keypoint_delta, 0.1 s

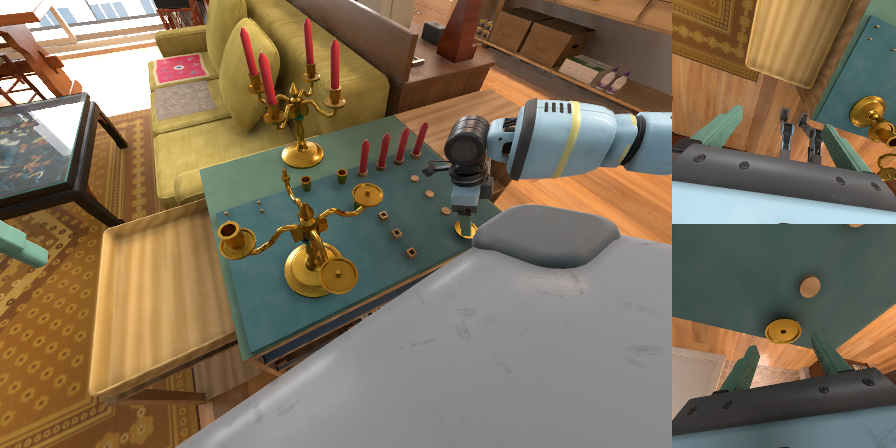R 320 471 358, 36 91 -19, 45 1 89, 72. L -370 227 94, 0 100 0, 85 0 53, 110. Base. Head -32 54. Camera 533, 0 81 59, 100 0 0

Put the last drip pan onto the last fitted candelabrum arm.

R500505501500500500500500500 L500500500 B500500500
